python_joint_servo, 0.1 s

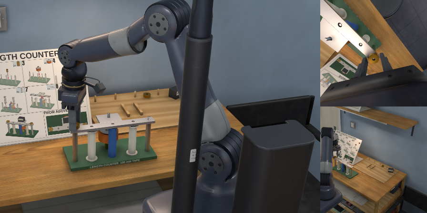R joints -39 34 80 0 66 155, 429 300 1009, 0 0 -100, -90 44 0, 38. Torso joints 526. Base. Camera -951 588 1805, 82 -33 -46, -35 -94 6
arm.servo_j([-0.681, 0.599, 1.393, 0.002, 1.149, 2.712])
arm.gripper.move(0.038)
torso.move(0.526)
base.move(0.000, 0.000, 0.000)

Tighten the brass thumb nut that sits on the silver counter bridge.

arm.servo_j([-0.682, 0.600, 1.390, 0.000, 1.153, 2.248])
